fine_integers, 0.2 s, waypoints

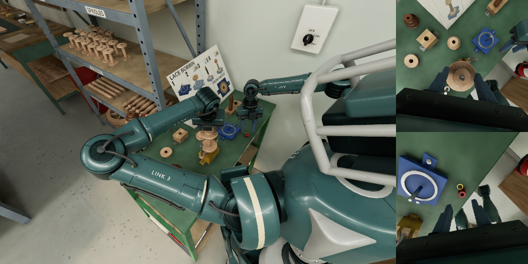R 457 6 58, -25 2 -97, -9 -100 0, 42. L 394 215 186, 33 -11 -94, -30 -95 0, 56. Base. Camera -86 329 711, 66 -10 -74, -19 -98 -4
45719,618,5808,-31027,1470,4025,4233,39356,21469,18605,30027,-4584,5422,5569,0,0,0

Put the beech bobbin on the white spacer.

45707,607,5834,-31026,1469,4018,4233,39995,21936,21110,30328,-3551,5284,5569,-3,-7,2
